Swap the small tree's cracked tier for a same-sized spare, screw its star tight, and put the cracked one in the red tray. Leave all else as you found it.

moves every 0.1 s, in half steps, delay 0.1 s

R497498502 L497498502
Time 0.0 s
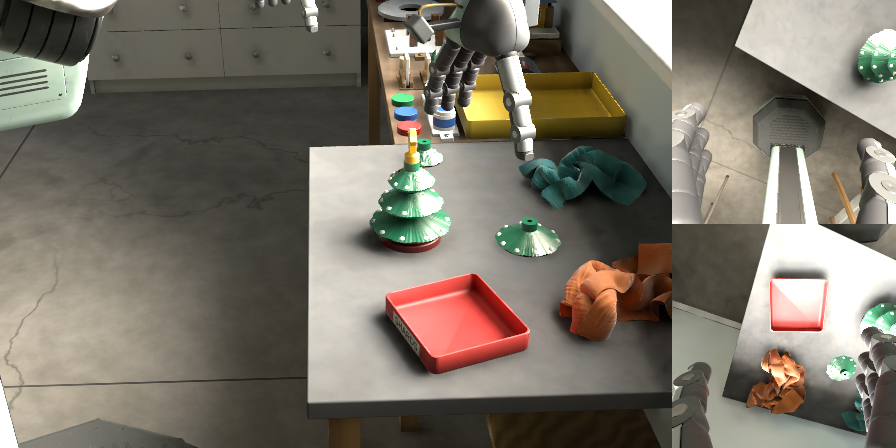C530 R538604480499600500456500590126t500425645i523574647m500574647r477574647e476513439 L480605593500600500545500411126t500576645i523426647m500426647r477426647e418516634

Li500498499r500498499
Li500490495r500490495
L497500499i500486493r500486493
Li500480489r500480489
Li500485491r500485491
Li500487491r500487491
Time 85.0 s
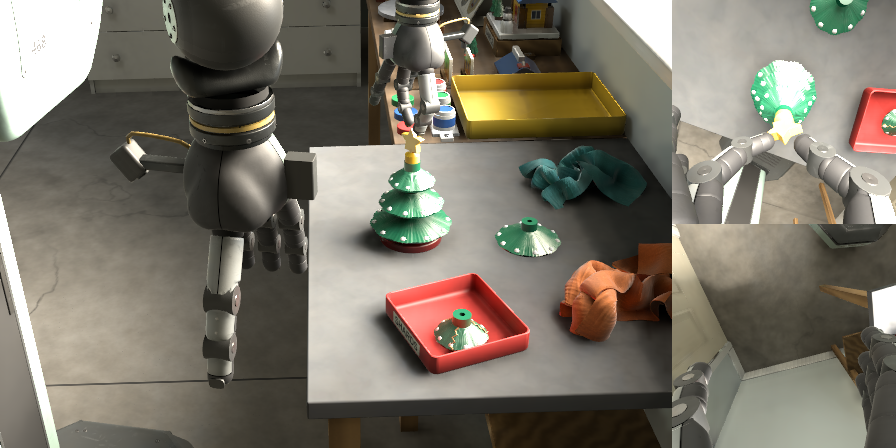C530 R480604394499600500519500598126t500425645i523574647m500574647r477574647e406514398 L525634549500600500554500416018t500519644i523406636m500483646r477406637e484538607

L497498502500392500500t500502501i500492494r500492493e503502496
L499500503501394502500i500495496r500495496e502498495
L499498503501392502500i500498498r500496497
L498500501500392500500e503504496
L498502501500392500500i500499499r500498498e501498497
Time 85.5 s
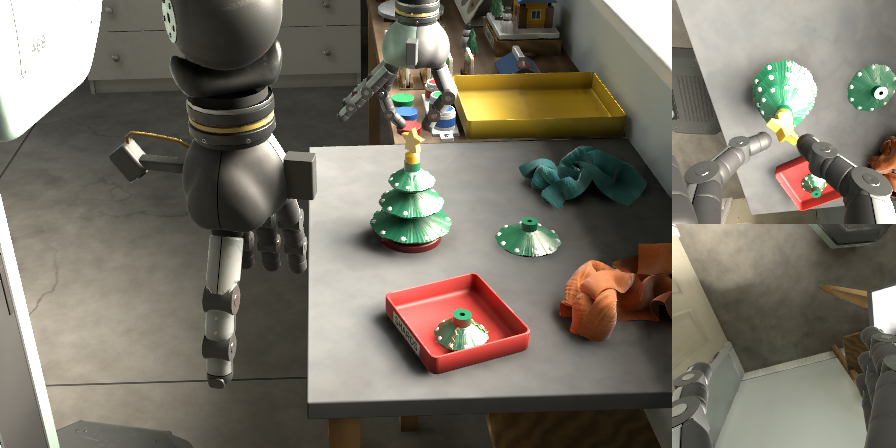C530 R480604394499600500519500598126t500425645i523574647m500574647r477574647e406514398 L525634549500600500599500510022t500521645i523400631m500481647r477398630e485539607

L498506501500394500500
L497514502500398500500i500497497e505512497
L497516504500430500500e503504494
L498514501500464500500e504502491
L498510501498486501500e503502494
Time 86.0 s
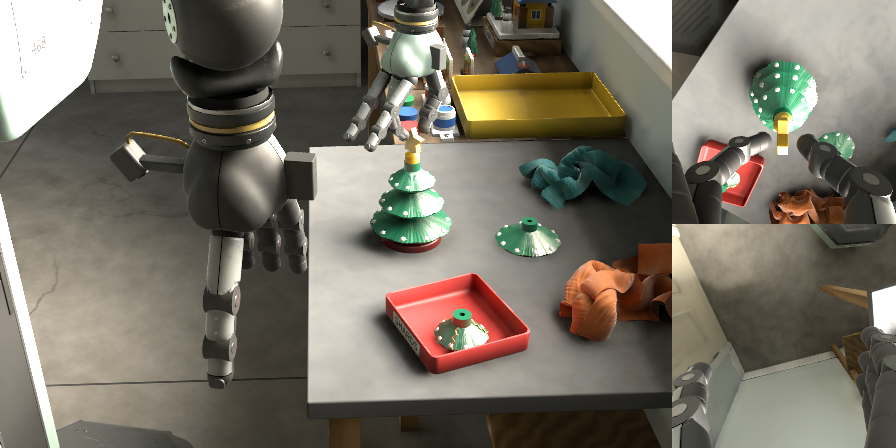C530 R480604394499600500519500598126t500425645i523574647m500574647r477574647e406513398 L525638549500600500573500568022t500521645i523400631m500481647r477398629e485540607

Le503502496
hold
hold
L498498501502500499500t500498500i500498498m500502500
L496498500t500495500m500505500
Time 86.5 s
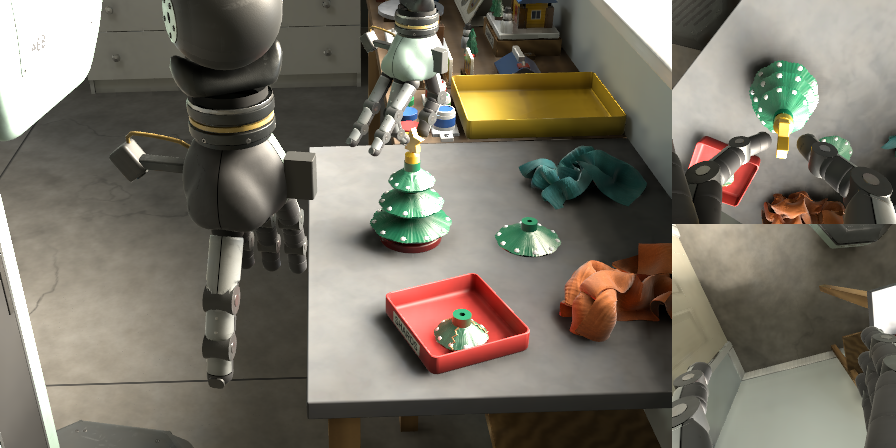C530 R480604394499600500519500598126t500425645i523574647m500574647r477574647e406513398 L525638549500600500573500569020t500520645i523400632m500482647r477398629e485540607

Lt500495500
Lt500495500m500505500
Lt500495500m500505500
Lt500495500m500505500
Lt500495500m500505500
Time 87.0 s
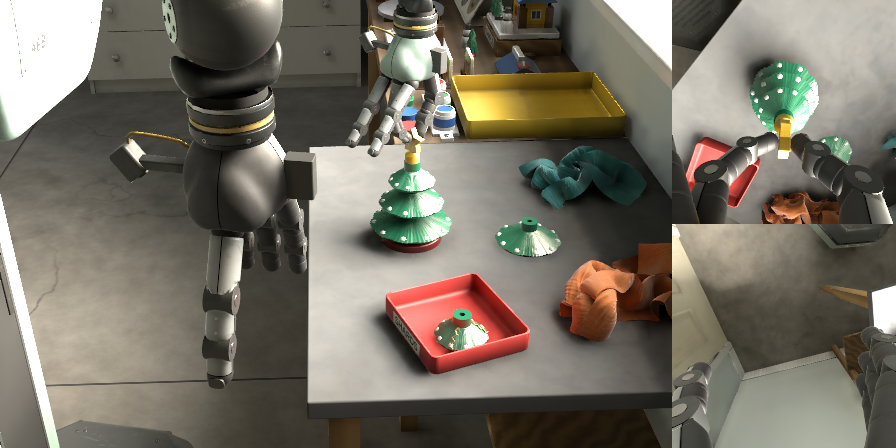C530 R480604394499600500519500598126t500425645i523574647m500574647r477574647e406513398 L524638549500600500573500569008t500514645i523400632m500488647r477398629e485540606

L498500501500504500500t500495498m500508497
L498502501500524500500t500485492i500500499m500524487r500505504
L498504501500548500500t500475485i500503502m500537475r500506505
L498506501499574498500t500473483i500505504m500540471r500506505
L498508501499594498500t500473484i500505504r500506505
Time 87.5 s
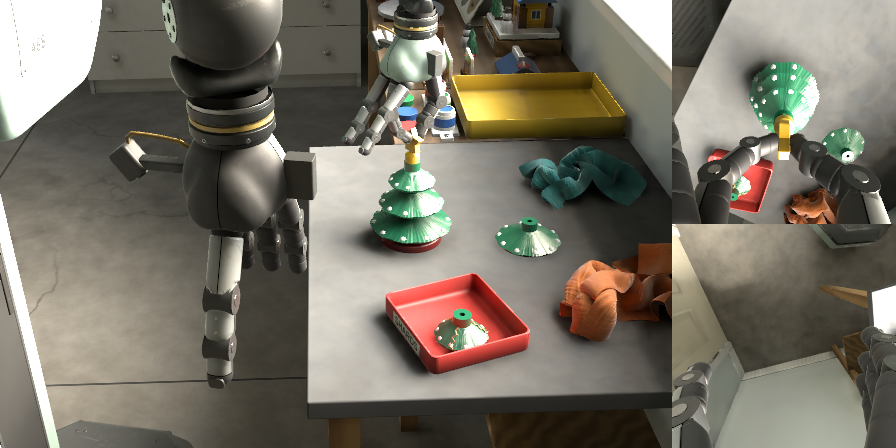C530 R480604394499600500519500598126t500425645i523574647m500574647r477574647e406513398 L524638549500600500591500541003t500511644i523406637m500490646r477403634e485539606

L498510501500604500500i500503502r500506505e498484485
L498512501500598500500i500502501r500507505e501492486
L498512501500562500500i500502501r500507504e503504494
Li500504502r500504502
Li500505503r500505503
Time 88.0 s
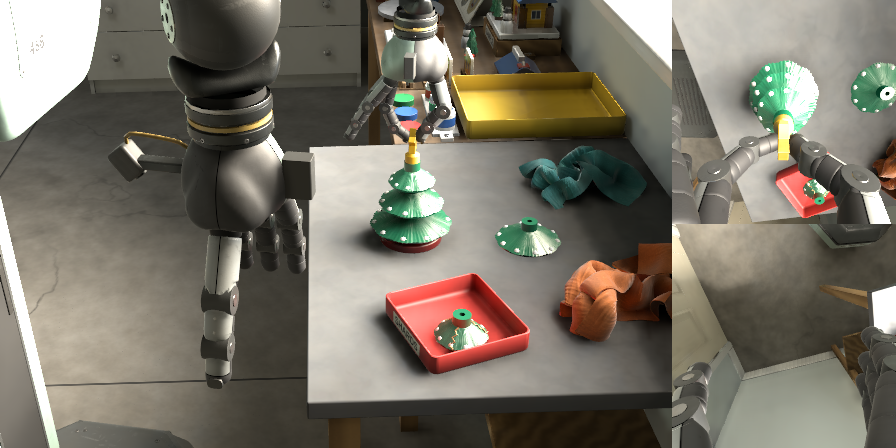C530 R480604394499600500519500598126t500425645i523574647m500574647r477574647e406513398 L525639549500600500597500477003t500511644i523412640m500490646r477413640e484537605

Li500505503r500507504
L497512502500504500500i500505503
L497514502500528500500
L497516502500552500500
L497518502500562500500
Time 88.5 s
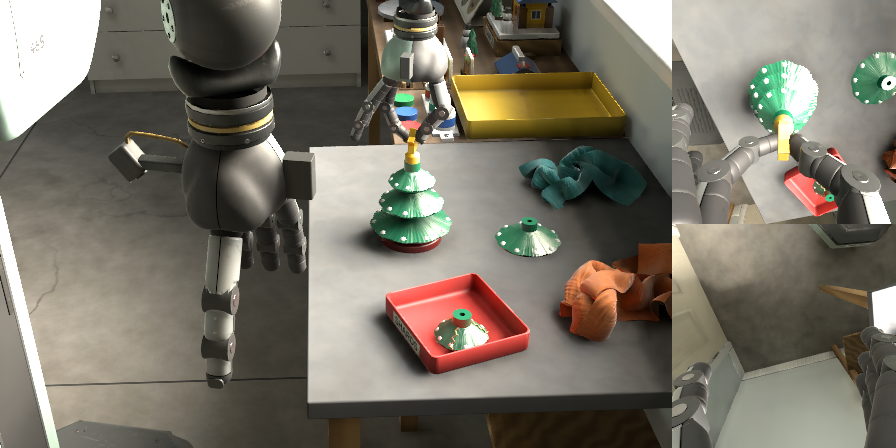C530 R480604394499600500519500598126t500425645i523574647m500574647r477574647e406513398 L525639549501600500588499453003t500511644i523418644m500490645r477419644e484536604

L497518502501564502500
L497516502501558502500
L497518502500550500500
L497518502500544500500
L497518502500544500500
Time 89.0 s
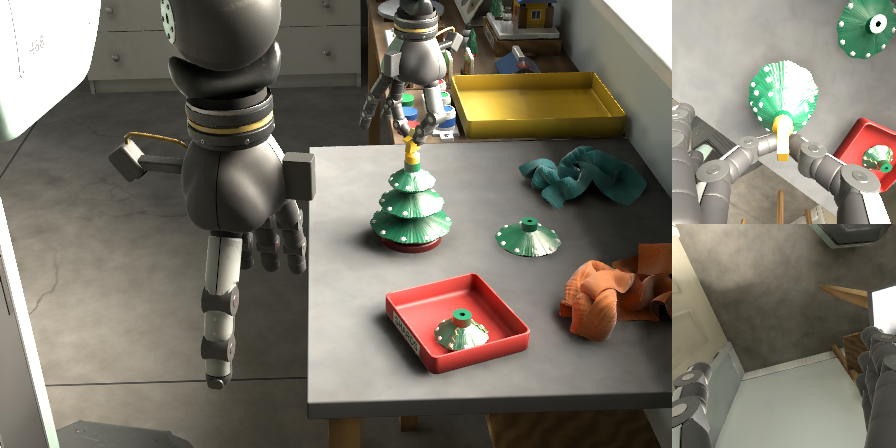C530 R480604394499600500519500598126t500425645i523574647m500574647r477574647e407514398 L525639549500600500556500417003t500510643i523418644m500490645r477419644e484533603

L497520502500546500500
L497518502500546500500
L496518505501544502500
L496520505501544502500
L497520502500546500500
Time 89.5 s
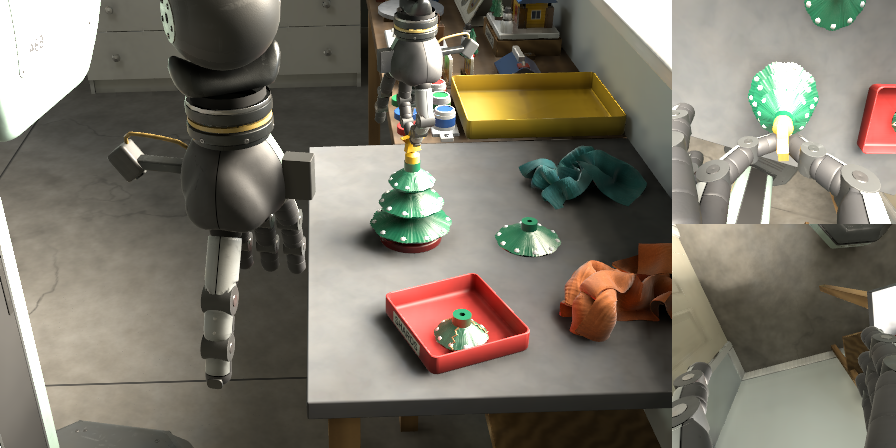C530 R480604394499600500519500598126t500425645i523574647m500574647r477574647e407514398 L525639549501600500518500402003t500510643i523418644m500489645r477419644e483531601

L496518505500546500500
L496518505498546501500
L497520504499542503500
L497518504501534502500
L497518504500522500500
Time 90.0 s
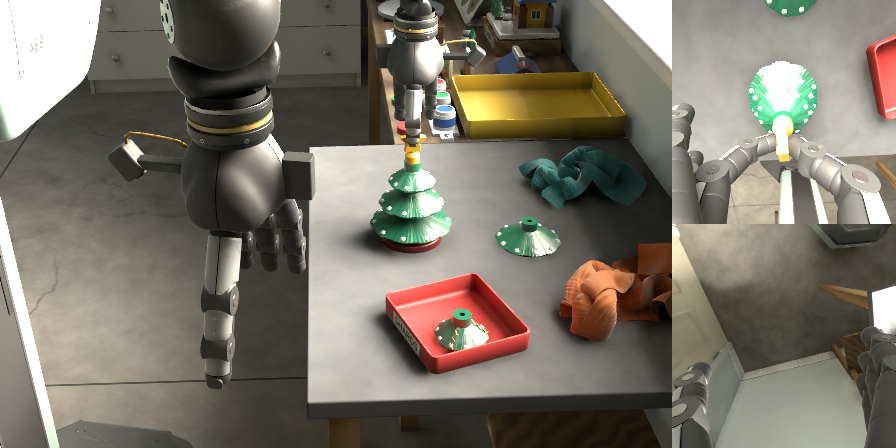C530 R480604394499600500519500598126t500425645i523574647m500574647r477574647e407513398 L525639549501600500483501402003t500510643i523418644m500489645r477419644e483529600

L497520504500516500500
L497520504500516500500
L497518504501516502500
L497518504499516503500
L501500502500496500500
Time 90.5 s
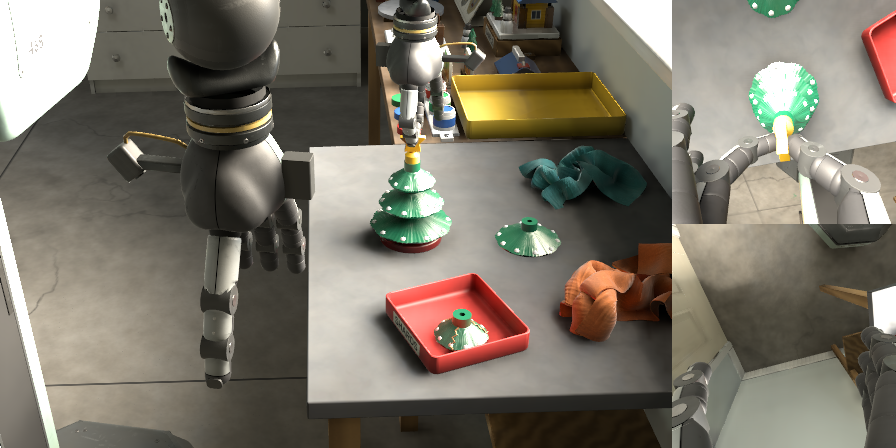C530 R480604394499600500519500598126t500425645i523574647m500574647r477574647e407513398 L525639549500600500471501404003t500510643i523418644m500490645r477419644e483529599

hold
hold
L497502502
hold
Lt500481490m500530483r500501500
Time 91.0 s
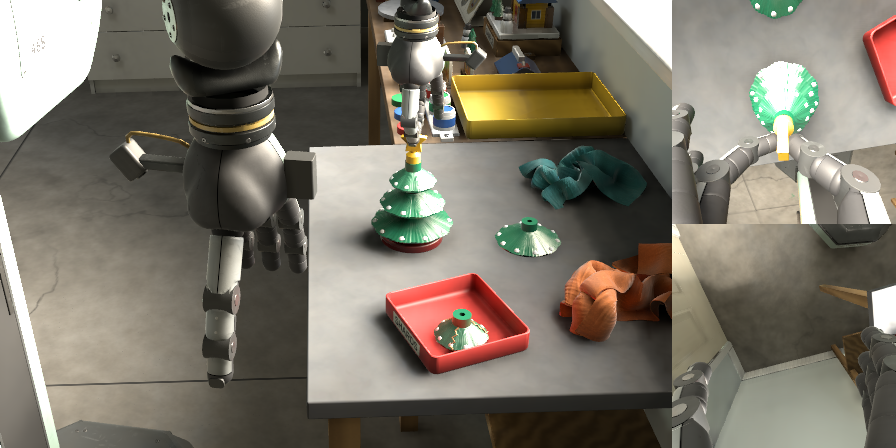C530 R480604394499600500519500598126t500425645i523574647m500574647r477574647e406513398 L525639549501600501475501403003t500510643i523418644m500490645r477419644e482529599

L498500501498492501500t500494498m500510497r500501500e506516510
L497498502497486502500t500501500m500500501r500499500e507526521
L497500504496486500500m500500499r500499500
L497500504497488499500t500501499m500500499e505518509
L498500501500494500500m500500499
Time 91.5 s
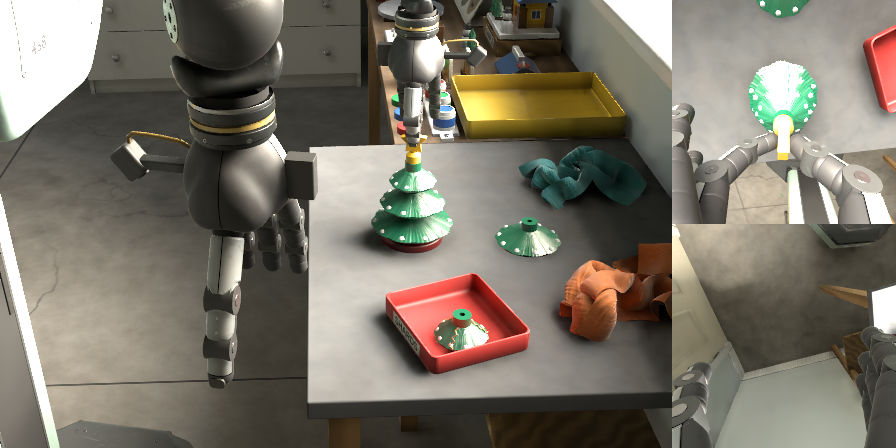C530 R480604394499600500519500598126t500425645i523574647m500574647r477574647e406514398 L525639549501600499484499401008t500513644i523418644m500488646r477419644e483532603

L498500501t500502500m500498500
Lt500508500i500492495m500492500r500492495
L497492502t500513501i500488493m500487501r500488493
L497468502t500514501i500485489m500487501r500487492e497498506
L494438501t500514501m500488501r500489492
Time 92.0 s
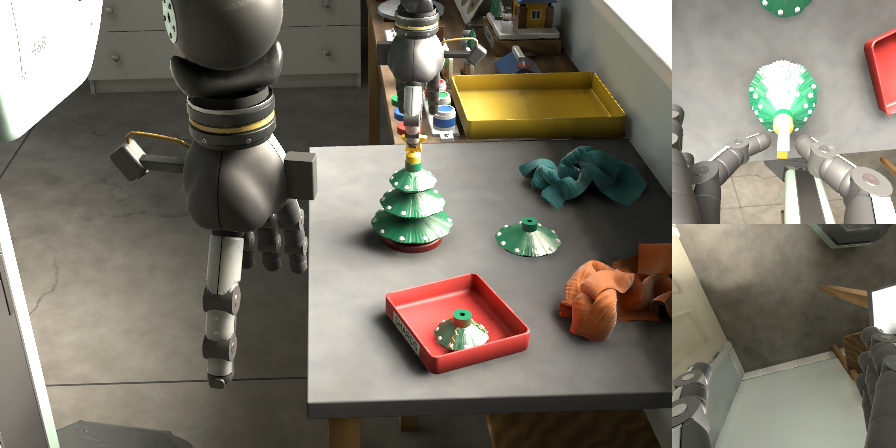C530 R480604394499600500519500598126t500425645i523574647m500574647r477574647e406514398 L525636549500600499485499401029t500523644i523407637m500476646r477408638e483532604

L474416499t500513500i500491493m500489500
L454406496t500513500i500494495m500489500
L446422494t500510500i500496497m500491500r500495496
L451448495
L472478499i500497497
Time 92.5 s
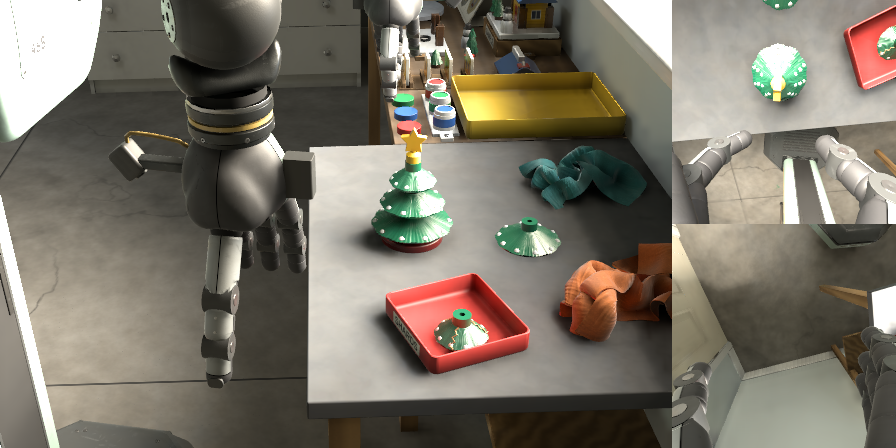C530 R480604394499600500519500598126t500425645i523574647m500574647r477574647e406514398 L514615547501600499485499401060t500539645i523398630m500462647r477401632e475523609

Li500499499r500496496
Li500499499r500497497
L498500501i500498498r500497497
hold
hold
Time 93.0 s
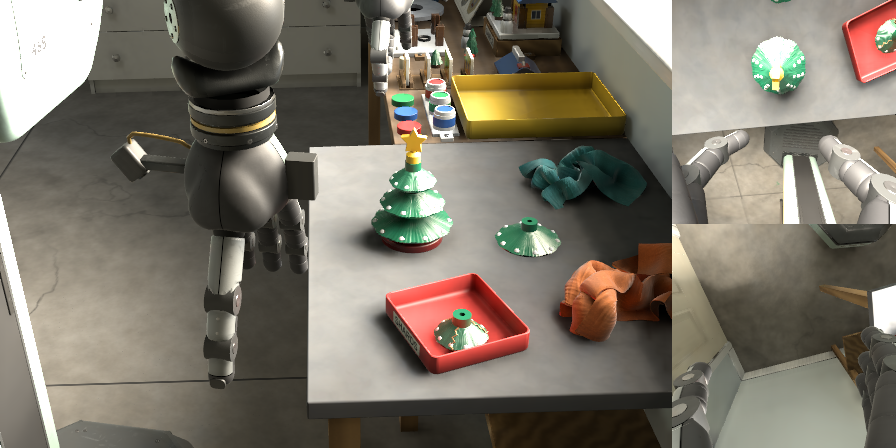C530 R480604394499600500519500598126t500425645i523574647m500574647r477574647e406514398 L514615547500600499485499401061t500540645i523399631m500461647r477400632e475522609

L497498502
Lr500496496
hold
hold
hold
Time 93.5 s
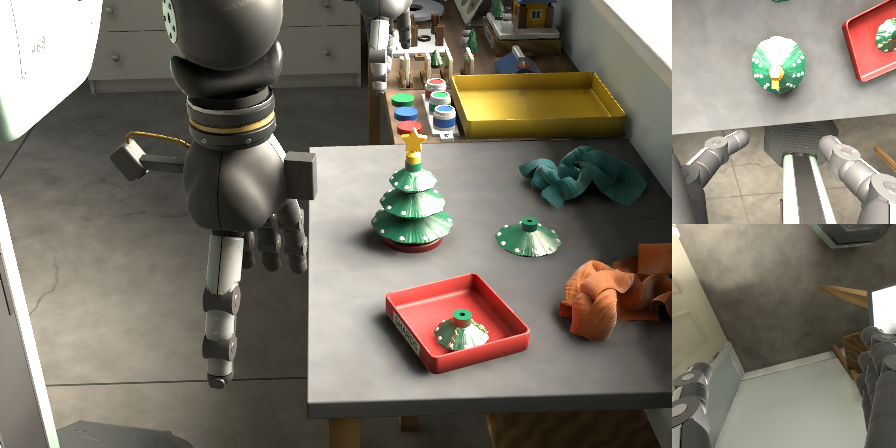C530 R480604394499600500519500598126t500425645i523574647m500574647r477574647e406514398 L514615547500600499485499401061t500540645i523399631m500461647r477400632e475522609

hold
hold
hold
hold
hold
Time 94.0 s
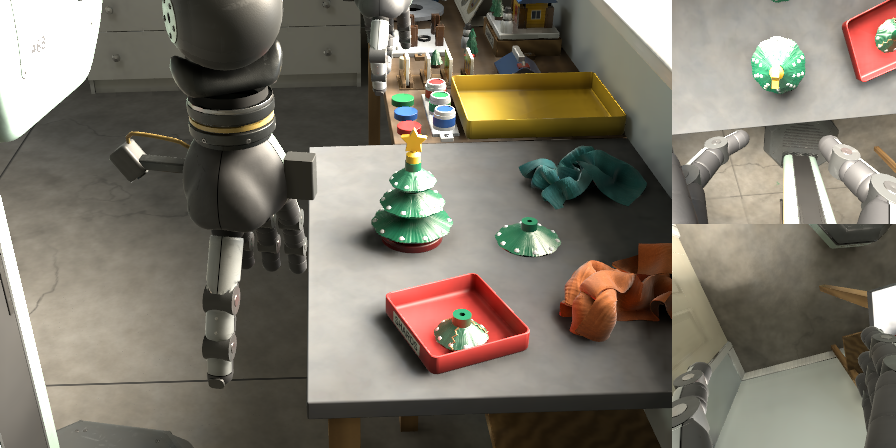C530 R480604394499600500519500598126t500425645i523574647m500574647r477574647e406514398 L514615547500600499485499401061t500540645i523399631m500461647r477400632e475522609

done
